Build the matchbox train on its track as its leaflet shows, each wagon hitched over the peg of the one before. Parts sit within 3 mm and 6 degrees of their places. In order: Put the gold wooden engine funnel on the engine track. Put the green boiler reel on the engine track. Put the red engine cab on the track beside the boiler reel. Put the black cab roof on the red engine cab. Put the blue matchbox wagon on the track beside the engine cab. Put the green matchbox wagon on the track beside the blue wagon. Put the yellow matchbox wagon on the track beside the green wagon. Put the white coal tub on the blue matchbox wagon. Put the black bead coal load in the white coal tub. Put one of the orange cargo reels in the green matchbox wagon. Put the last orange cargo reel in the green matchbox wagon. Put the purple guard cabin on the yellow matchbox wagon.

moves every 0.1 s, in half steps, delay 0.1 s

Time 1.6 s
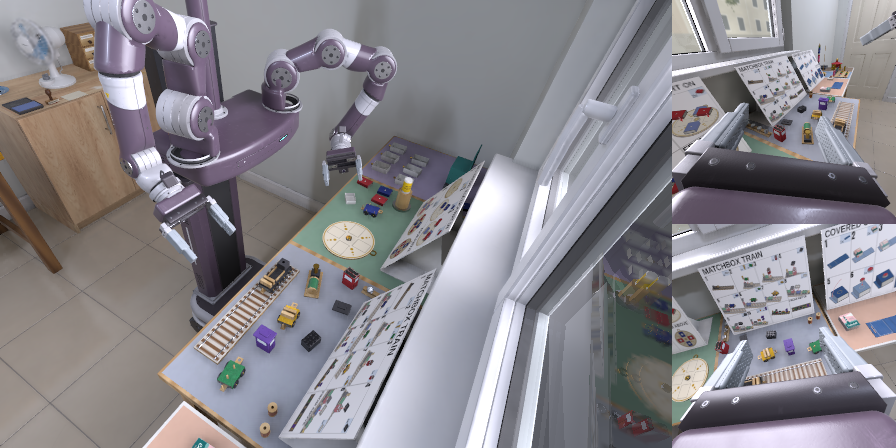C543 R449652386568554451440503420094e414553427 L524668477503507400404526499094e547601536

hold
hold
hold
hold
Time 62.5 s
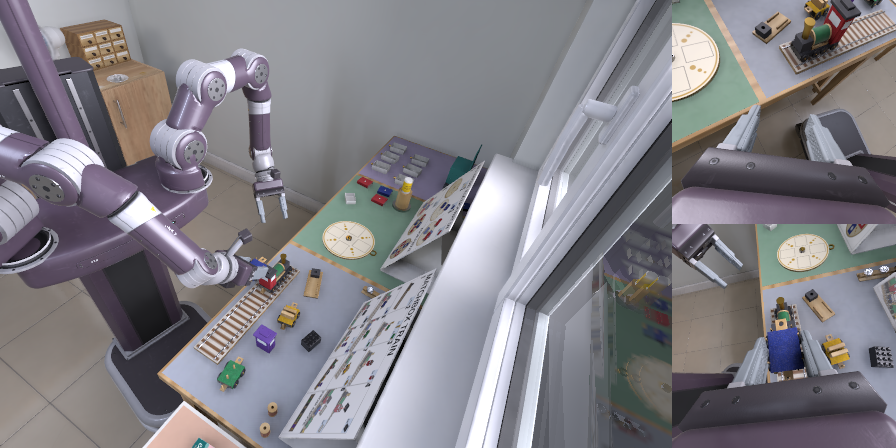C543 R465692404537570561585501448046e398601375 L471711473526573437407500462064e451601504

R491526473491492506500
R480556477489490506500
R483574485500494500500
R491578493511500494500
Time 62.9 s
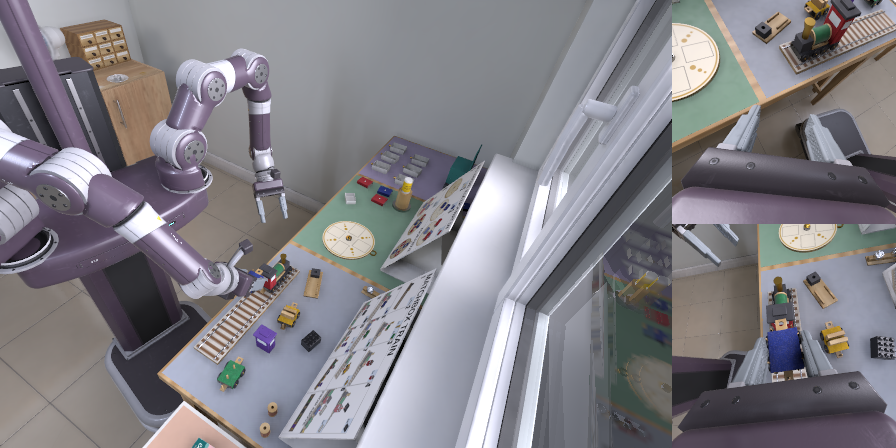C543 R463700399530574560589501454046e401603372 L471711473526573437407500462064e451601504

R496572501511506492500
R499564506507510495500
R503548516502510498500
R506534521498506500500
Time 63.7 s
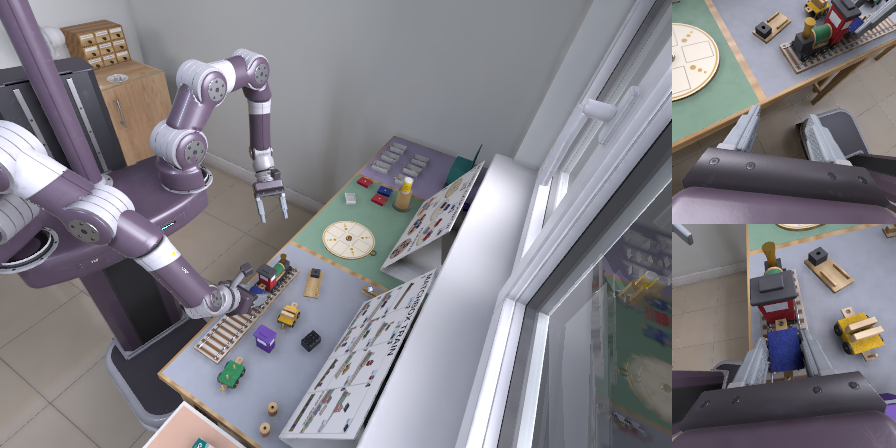C543 R464720404537570561586501448046e405622373 L471711473526573437407500462064e451601504

hold
hold
R500498500
hold
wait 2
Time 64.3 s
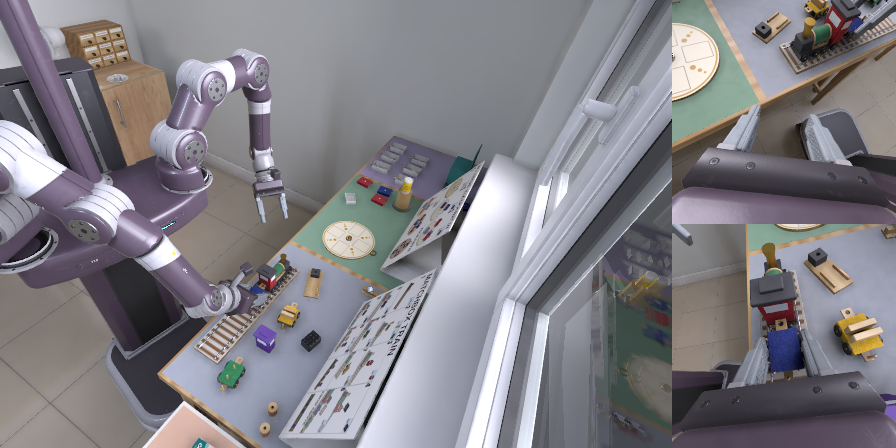C543 R464719404537570561586501448046e405622373 L471711473526573437407500462064e451601504

R498500498
R498502498
R498504498
R498506498
R498506500
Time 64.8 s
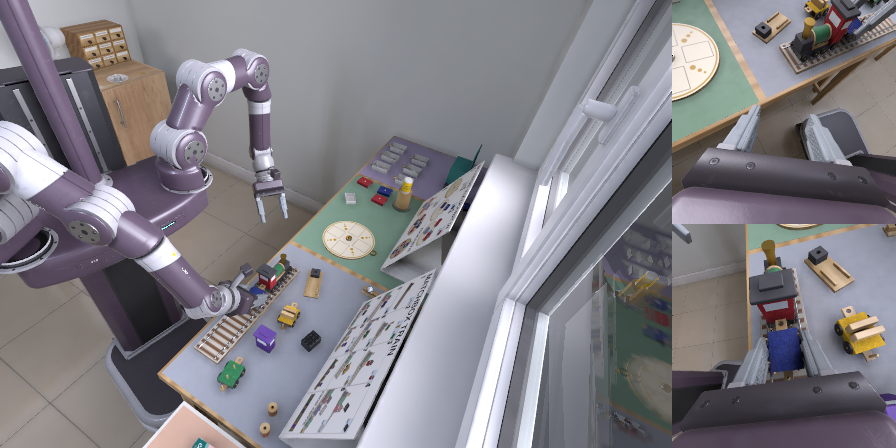C543 R464720404537570561586501448046e405622373 L471711473526573437407500462064e451601504

R498508500
R500508498
R500506498
R498506500
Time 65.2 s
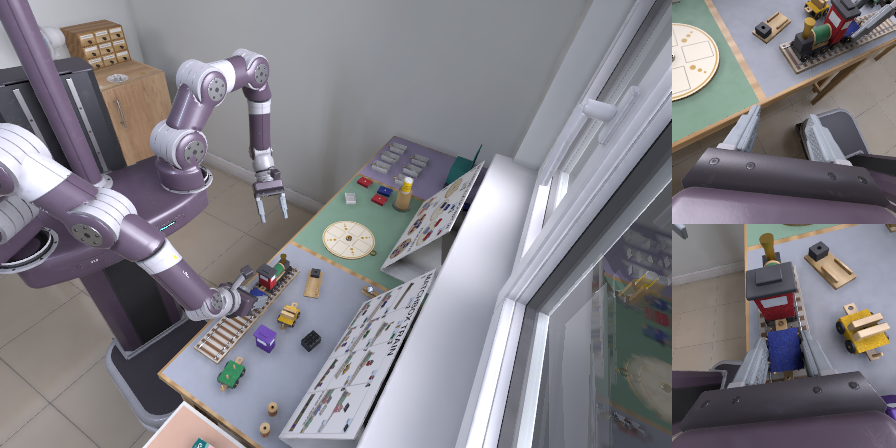C543 R464722404537570561586501448046e405624373 L471711473526573437407500462064e451601504

hold
R498500498
hold
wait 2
R498500498500500500515
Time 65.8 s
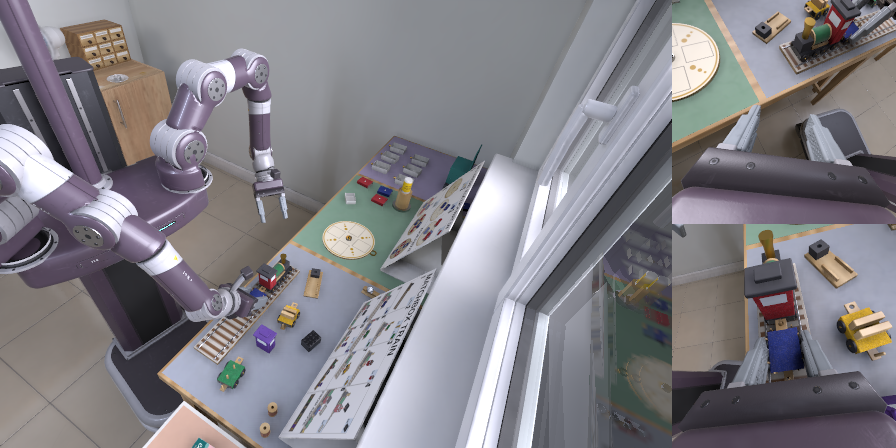C543 R464723404537570561586501448046e405625373 L471711473526573437407500462064e451601504

hold
hold
hold
R500498500
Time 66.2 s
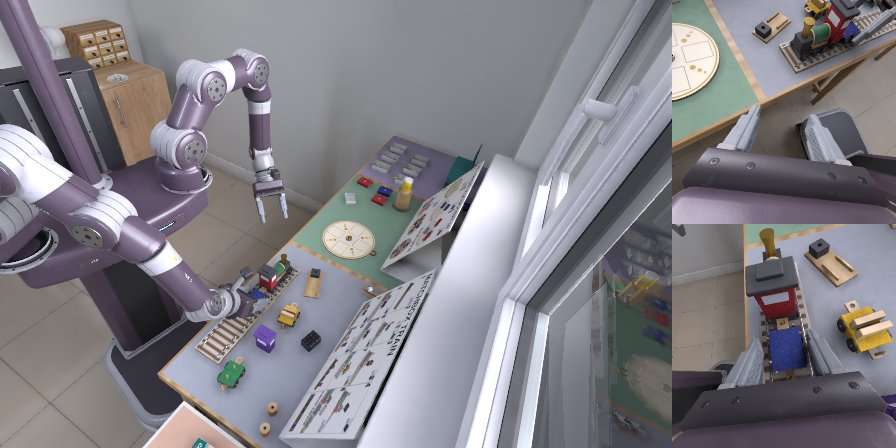C543 R464723404537570561586501448061e405625373 L471711473526573437407500462064e451601504

hold
hold
R498494500
R498488500
R498478498
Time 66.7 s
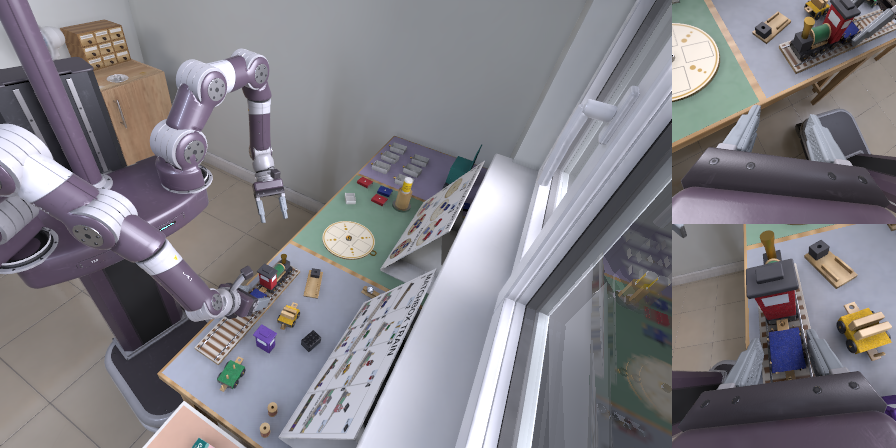C543 R464722404537570561586501448061e405625373 L471711473526573437407500462064e451601504

R500470498
R499456492
R496446478500498502503
R493448448500494502500
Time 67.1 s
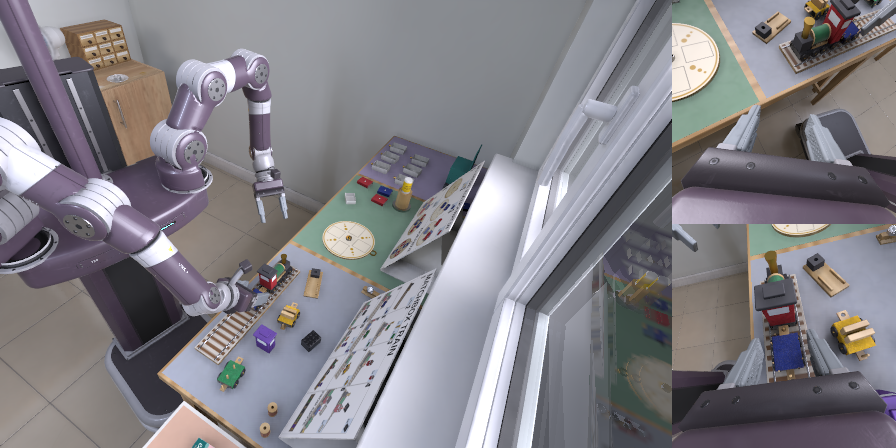C543 R464715402537570561585501448062e404619373 L471711473526573437407500462064e451601504

R490456420498492500504
R487468401498492502500
R486480395498492502505
R488492395496490503500
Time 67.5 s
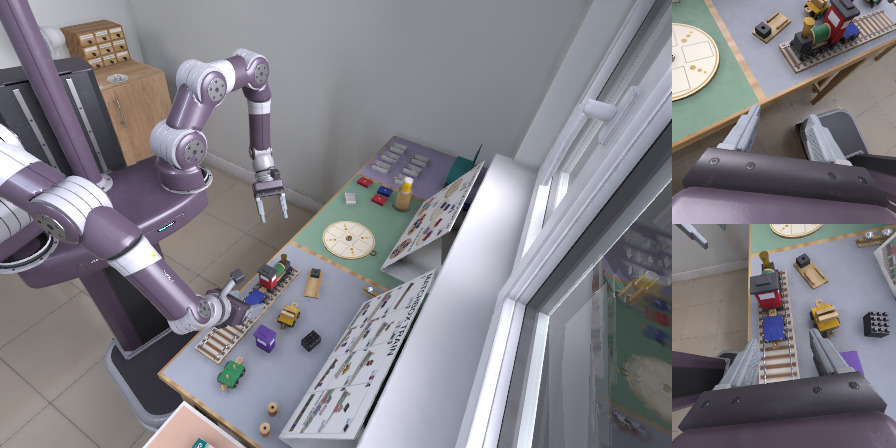C543 R462706385533571562588501452074e402611364 L471711473526573437407500462064e451601504

R488500395496490503500
R486510395496492503500
R487520399496494501500
R488532419498494500500
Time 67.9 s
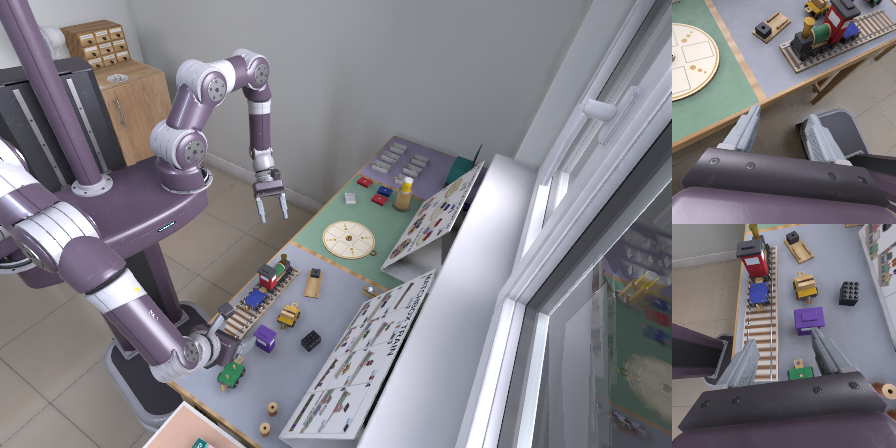C543 R459707362528572563591501458073e402614351 L471711473526573437407500462064e451601504

R490540443
R495530470498498500500
R496516490
R498506498
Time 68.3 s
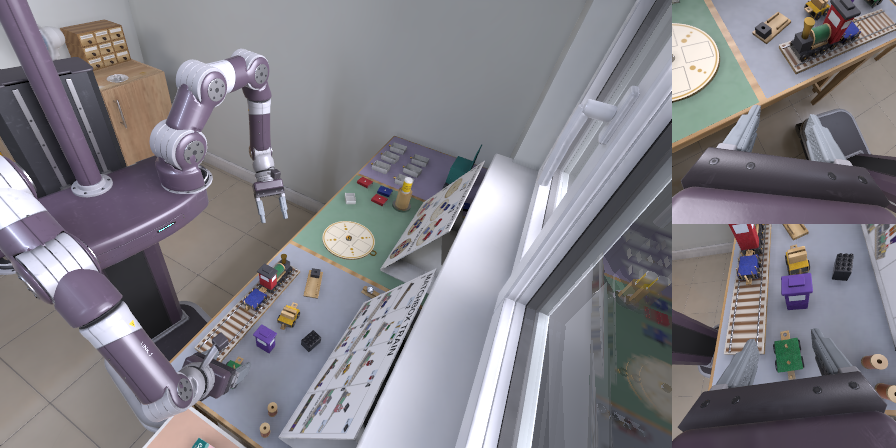C543 R458714352526573564592501461073e403623343 L471711473526573437407500462064e452601504

hold
hold
hold
hold
R498516500500500500492
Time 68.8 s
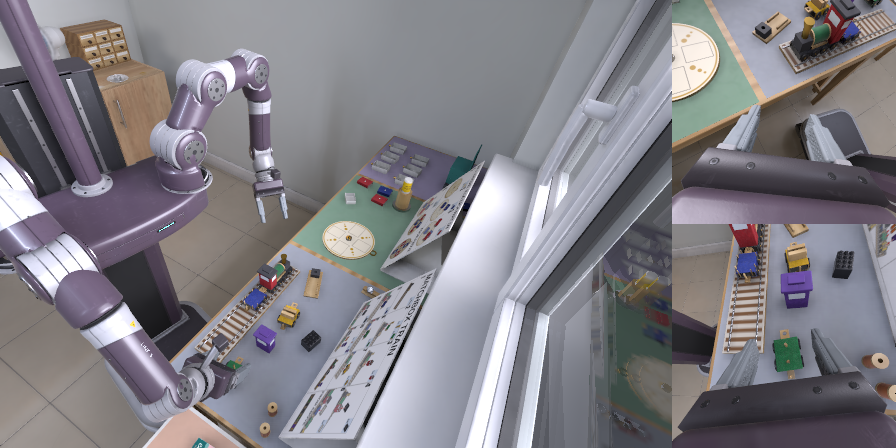C543 R458714351526573563592501461073e403623343 L471711473526573437407500462064e452601504

R496534499500498500489
R496538499
R498532498498500498497
R498528500
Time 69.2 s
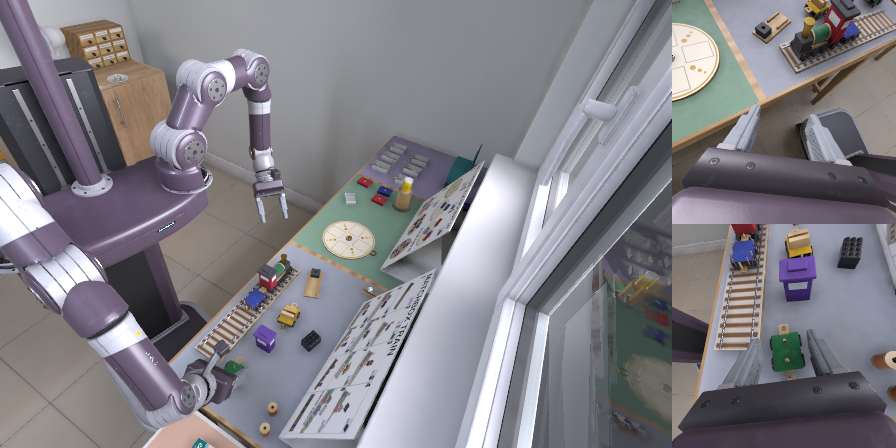C543 R457721351525573563592501462059e404628342 L471711473526573437407500462064e452601504

R498524500500502500500
R498516500
hold
hold
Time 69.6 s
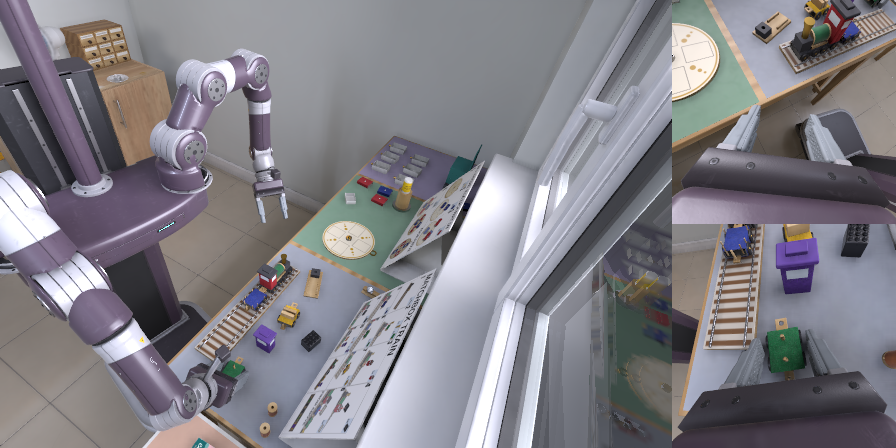C543 R457726351526573563592501461059e405633342 L471711473526573437407500462064e452601504

R498498500500500500483
hold
R498498498
hold
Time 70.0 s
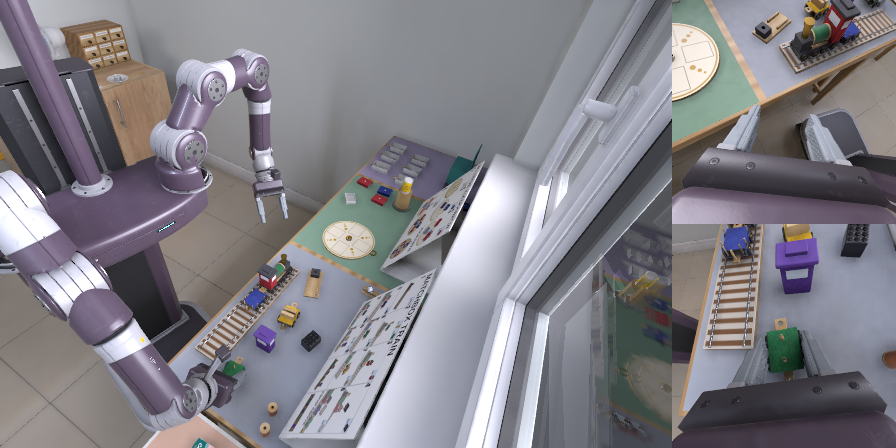C543 R457726351526573563592501461047e405633342 L471711473526573437407500462064e452601504

hold
R498498500
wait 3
R498492500
R498484500
R497462505
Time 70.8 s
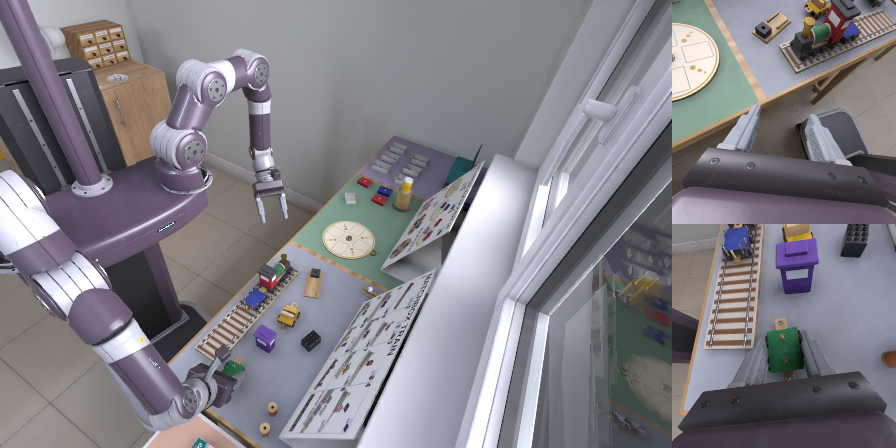C543 R457725351526573563592501461046e404632342 L471711473526573437407500462064e452601504

R496440515500502500500
R497428541500506500500e483430533 Le500500498
R494430570500508500500
R491448591502508500500
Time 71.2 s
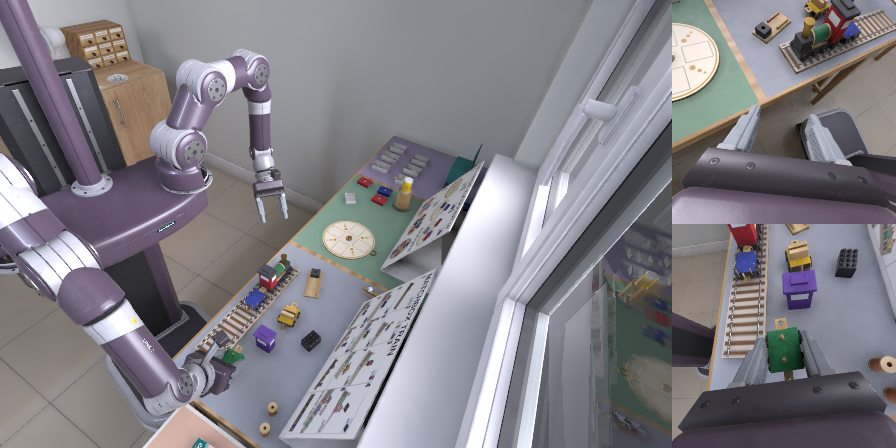C543 R457714356528574562591500458046e402621346 L471711473526573437407500462064e451601504

R489470599502508502500
R490494595502506500500
R492514585502506500500
R493530566502506500500
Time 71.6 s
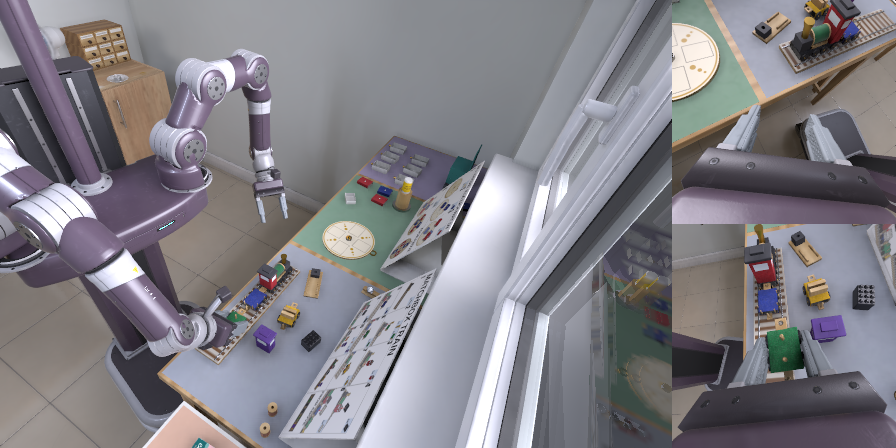C543 R456707376531574559588500453046e399610359 L471711473526573437407500462064e451601504

R494538550502506500500
R497542531
R497540517500504500500
R497526507
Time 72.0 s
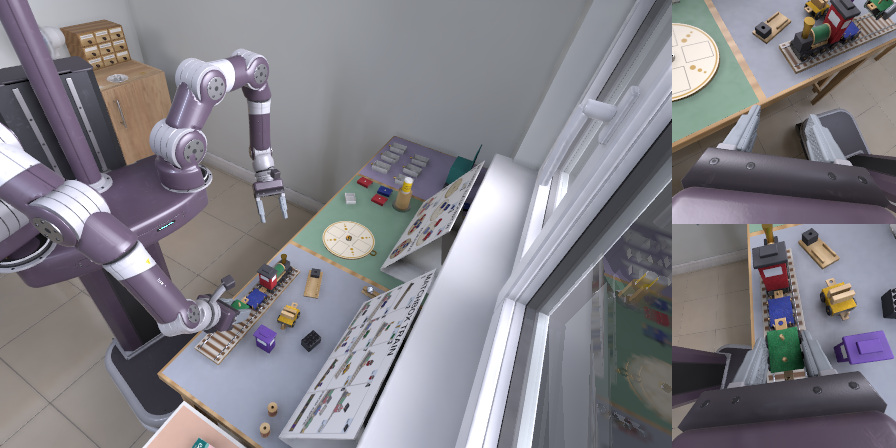C543 R455715388533574559586501450046e400615365 L471711473526573437407500462064e451601504

R498514500
hold
hold
hold
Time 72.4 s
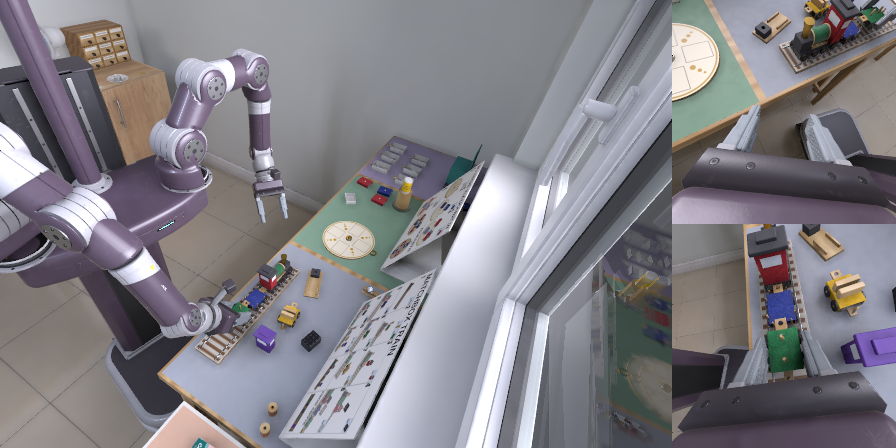C543 R455719389534574558586501449046e401618365 L471711473526573437407500462064e451601504

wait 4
R498502498500500498500
R499504496
R499506496
R498506498
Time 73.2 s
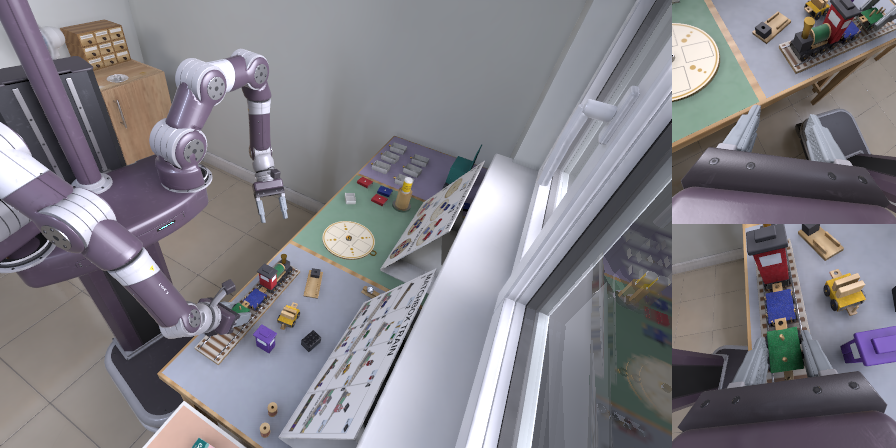C543 R455720388535574558586501448046e401619365 L471711473526573437407500462064e451601504

R498508500
R498508500
R498508498
R498508498
